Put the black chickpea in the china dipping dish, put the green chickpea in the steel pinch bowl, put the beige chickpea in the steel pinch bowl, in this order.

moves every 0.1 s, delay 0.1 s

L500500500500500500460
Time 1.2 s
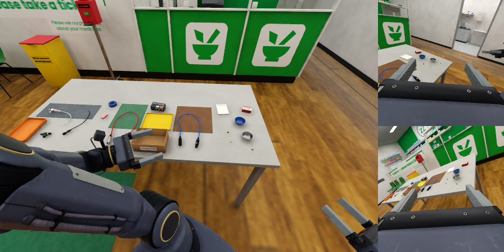C546 R613633289464507593587539531111e614558206 L474610331590507543543496410110e443543265

L503501503500500500460
L509504508499500501460
R499499499 L520509517498499503500
L530514527498499505460
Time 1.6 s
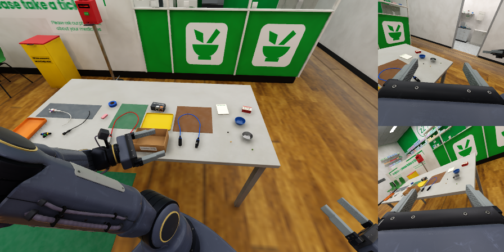C546 R614633289464507593587539531111e614559206 L477612334590509543543495410095e443543267

L537518533497499507460
L539520535496498508460
L539521535496497509472
L540522536496497509500
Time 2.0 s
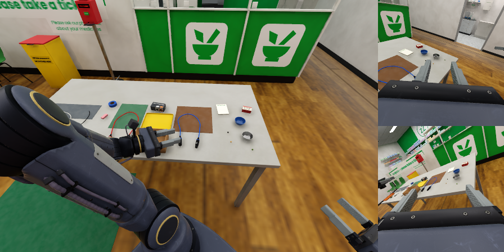C546 R613633289464507593587539531111e614558206 L493619347588519543545496411037e447541281

L539522536495498509500
L538522535495498510500
L538522534496497510500
L539523535495497510500
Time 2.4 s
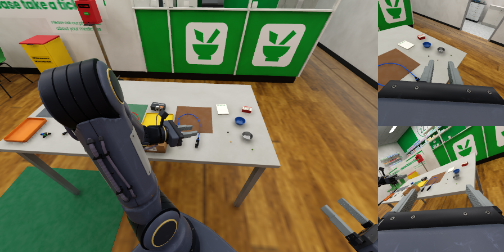C546 R613633289464507593587539531111e614558206 L510628362583534544548496412031e461539299

L538524535495497510500e550507528
L537525534495497511500e551510524
L536525533496497510500
L536526533496497510500
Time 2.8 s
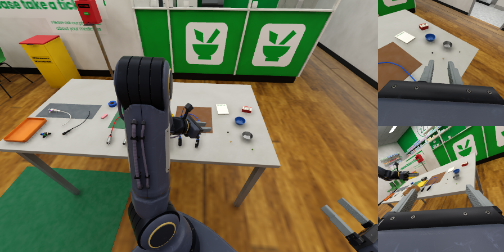C546 R613633289464507593587539530111e614558206 L524638375576548543551497414031e482542311

L536528533496498509500
L537529533496498509500
L534531531496498509500e544527519
L533532530496498508500e542531518
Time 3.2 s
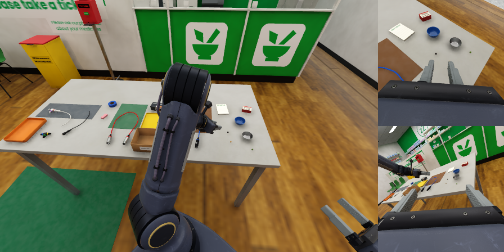C546 R613633289464507593587539531111e614558206 L540650389568561542553498416031e500550320

L533535530497498507500e539536519
L531537529497498506500e534538519
L527536526498498504500e528538519
L523534522e521537518
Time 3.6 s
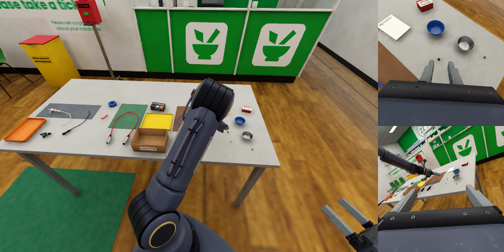C546 R613633289464507593587539531111e613558206 L553664402560570539555500417031e516564328

L515527516e513530515
L509518509e508520510
L504509505
hold
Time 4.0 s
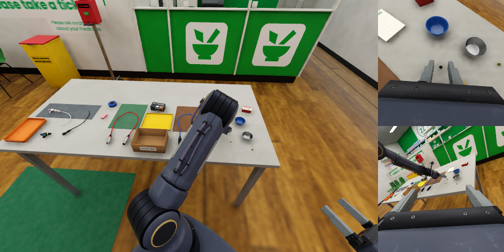C546 R613633289464507593587539531111e614558206 L561677409558571539556500417031e523576333

hold
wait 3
L498498499
hold
hold
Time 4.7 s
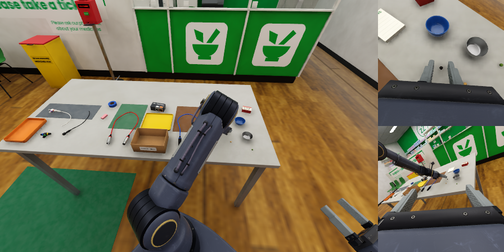C546 R613633289464507593587539531111e614558206 L561677409558571540556500417031e523577334

hold
L501504500
L502509500
L503512500
L503512501
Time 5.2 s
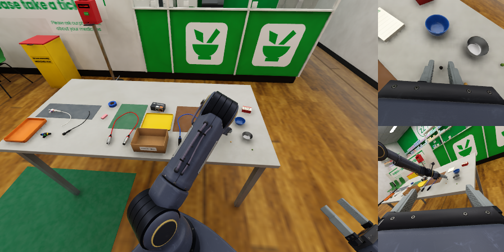C546 R613633289464507593587539531111e614558206 L562679409558571540556500417031e523579335

L502509501
L500506500500500500477
L500503499
hold
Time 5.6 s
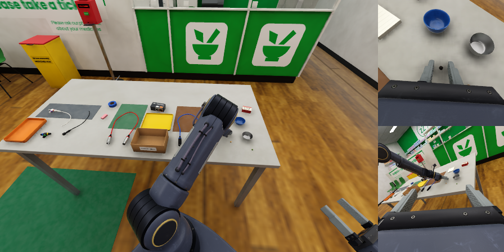C546 R613633289464507593587539531111e614558206 L563683410558571540556500417031e524582336

L500500500
hold
hold
hold
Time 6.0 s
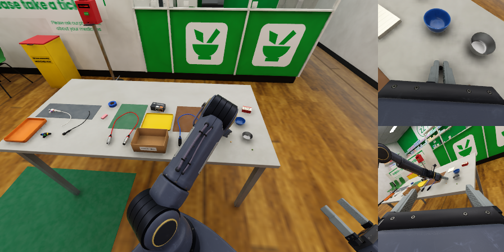C546 R613633289464507593587539531111e614558206 L563684410558571540556500417009e524583336

hold
hold
L500492500
L503482502
L510470510501500499500e501491493
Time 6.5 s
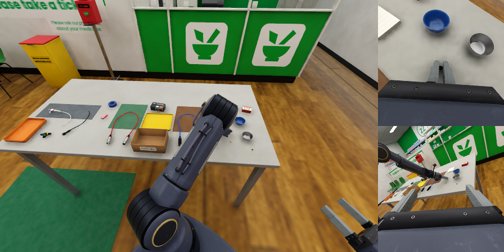C546 R613633289464507593587539531111e614558206 L563682410558571540556500417009e524582336

L518465518e504495493
L527473527501500499500e509510499
L533485534501500498500e513527506
L533501532
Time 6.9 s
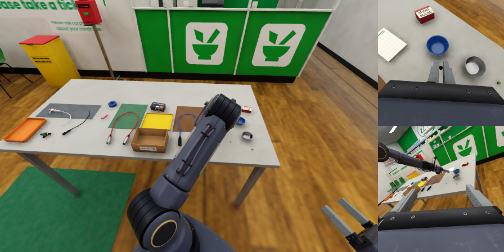C546 R613633289464507593587539531111e614558206 L573670419559570540556500417009e526580334

L526509526501500499500
L517510517
L509508510
L503504504
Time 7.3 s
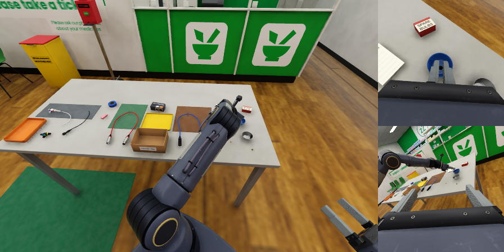C546 R613633289464507593587539531111e613558205 L583673429560569540556500417009e529595338

L500502501
hold
hold
L502505501
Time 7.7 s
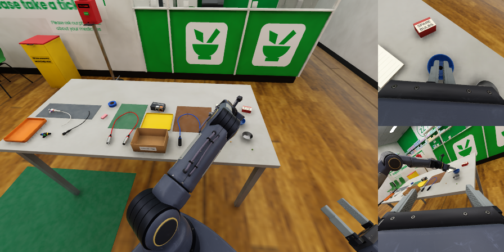C546 R613633288464507593587539531111e613558206 L583674430560568541556500417009e529597339

L505511503
L506516503
L505516503
L503512502
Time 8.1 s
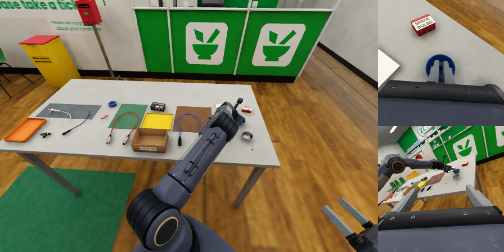C546 R613633289464507593587539531111e613558206 L586679431560569541556500417009e530602340

L501507501500500499506
L499503500
hold
hold
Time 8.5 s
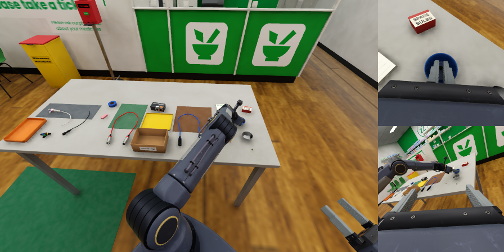C546 R613633289464507593587539531111e613558206 L586682432561568541556500417011e529606341

hold
hold
hold
L499491499
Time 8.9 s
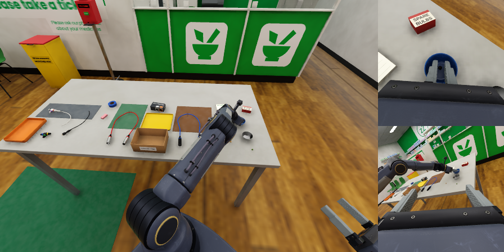C546 R613633289464507593587539531111e613558206 L586682432561568541556500417015e529606341

L499481496
L501472482500502501500
L502470467500505501500e508458479
L503473453500507501500e507454475
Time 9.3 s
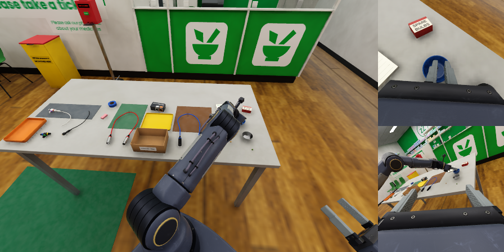C546 R613633288464507593587539531111e613558205 L587674427561569540554500416015e530599339

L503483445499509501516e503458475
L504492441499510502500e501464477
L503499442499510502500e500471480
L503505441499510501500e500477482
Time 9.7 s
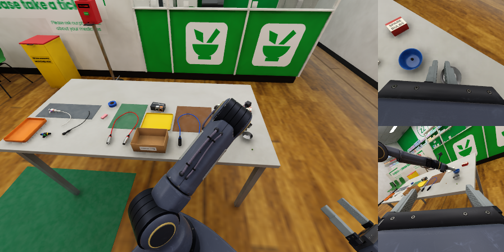C546 R613632289464507593587539531111e613558206 L588668408564569533545501411015e531580329

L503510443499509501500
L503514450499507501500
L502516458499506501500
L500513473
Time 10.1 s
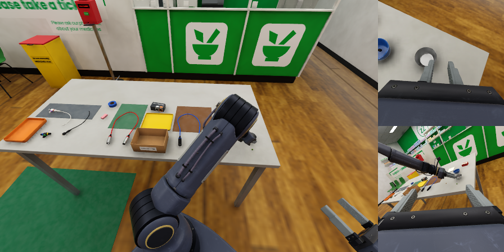C546 R613633289464507593587539531111e613558206 L590672385566571524534500406031e531572322

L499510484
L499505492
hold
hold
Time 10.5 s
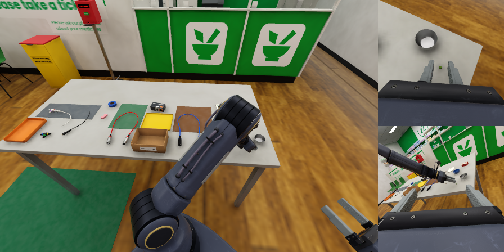C546 R613633289464507593587539531111e613558206 L590676377567571522531500405031e532572320

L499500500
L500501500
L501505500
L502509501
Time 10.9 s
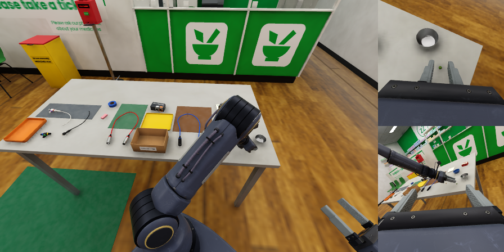C546 R613633289464507593587539531111e613558206 L591677377567571522531500405031e533572321

L502512501
L502513501
L501511500
L501506500500500500477
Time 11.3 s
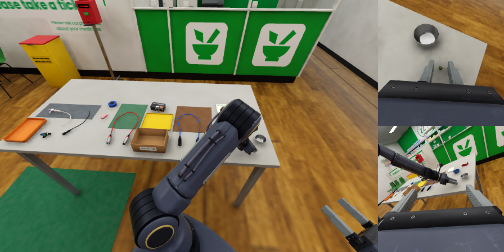C546 R613633289464507593587539531111e613558206 L592682377567571522531500405031e534576322

L500503500e504505499
hold
L499500499
hold
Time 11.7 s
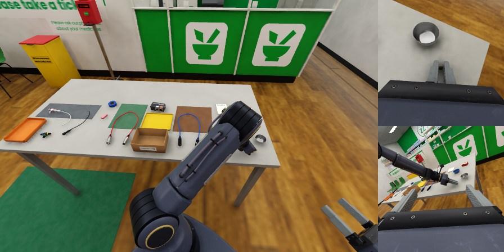C546 R613633289464507593587539531111e613558206 L592684377566572522531500405008e536578322

hold
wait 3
L499493500
L498486502
L497475509
